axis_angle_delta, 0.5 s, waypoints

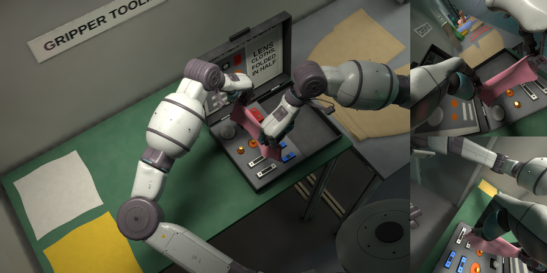R 605 85 215, -1 1 -100, -30 95 1, 0, tips 18 47 154, 26 64 155, 6 62 154. L 781 151 214, -1 0 -100, -30 95 0, 0, tips 21 -65 149, 30 -81 154, 6 -85 153. Base. Camera -17 433 1490, 48 -10 -87, -27 -96 -4

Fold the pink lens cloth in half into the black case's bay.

right position: 3.5 -9.2 -0.3; rotation: -0.92 0.40 -0.06 0.3; thumb: 0.6 2.7 -1.0; index: 0.3 -1.9 -0.8; middle: 0.0 -0.7 -0.3
left position: 3.5 -9.1 -0.2; rotation: -0.46 -0.88 0.08 0.3; thumb: 0.3 -1.2 -0.6; index: -0.1 1.3 -0.4; middle: 0.0 0.0 0.0
